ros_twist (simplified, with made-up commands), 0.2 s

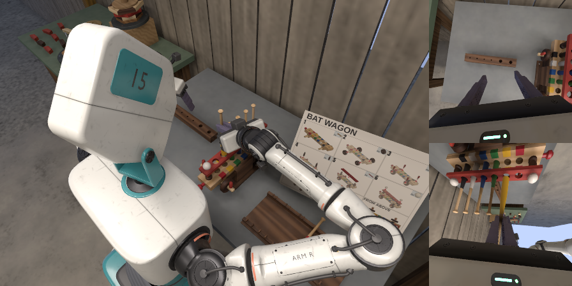R 391 71 317, 24 82 -51, -96 29 2, 9. L 424 332 242, 33 8 -94, 25 -97 0, 80. Base. Camera -34 -402 987, 41 50 -76, 71 -70 -9

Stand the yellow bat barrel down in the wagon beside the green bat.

right_twist: {linear: {x: -0.003, y: 0.015, z: -0.009}, angular: {x: 0.05, y: -0.06, z: 0.04}}
right_gripper: {position: 0.000}
left_twist: {linear: {x: 0.000, y: 0.000, z: 0.000}, angular: {x: 0.00, y: 0.00, z: 0.00}}
left_gripper: {position: 0.080}
cmd_vel: {linear: {x: 0.000, y: 0.000}, angular: {z: 0.00}}
